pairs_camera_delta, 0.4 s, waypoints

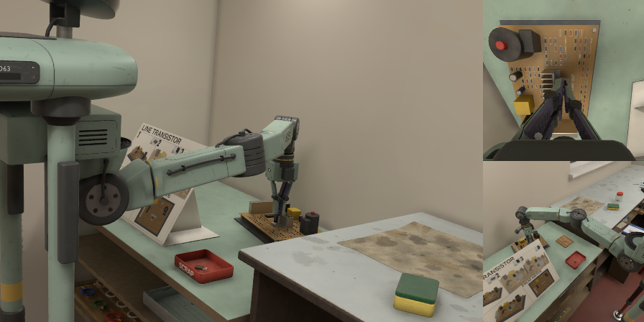R 110 142 1727, -8 97 23, -91 2 -42, 2. Base. Camera 595, 8 -97 -22

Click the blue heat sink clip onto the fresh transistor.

position x=+0 y=-1 z=-1 grip=+28 | base forward=+0 left=+0 turn_left=+0.0
